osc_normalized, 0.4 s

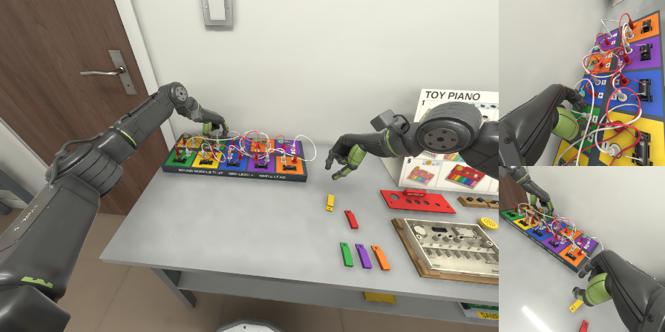R 477 -170 133, -10 35 -93, 97 25 -1, 10, tips 15 29 124, 15 65 125, 6 43 74, -10 40 66, -21 39 59. L 684 191 63, 4 0 -100, -67 74 -3, 28, tips 15 -27 124, 26 -70 125, 7 -71 127, -10 -40 66, -21 -39 60. Base. Head 6 42. Camera 106 8 466, 74 7 -67, 10 -100 0

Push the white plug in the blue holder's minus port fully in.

[-0.002, 0.001, 0.003, 0.001, 0.002, 0.000, 0.78, 0.000, 0.000, 0.000, 0.000, 0.000, 0.000, 0.000, 0.000, 0.000, 0.000, 0.000, 0.000, 0.000, 0.000, 0.000, -0.012, -0.003, 0.230, 0.000, 0.000, 0.000, 0.96, 0.005, -0.108, -0.029, -0.015, 0.048, -0.008, -0.008, 0.080, -0.025, 0.000, 0.000, -0.016, 0.005, -0.004, -0.020, 0.000, 0.000, 0.000, 0.000, 0.000]
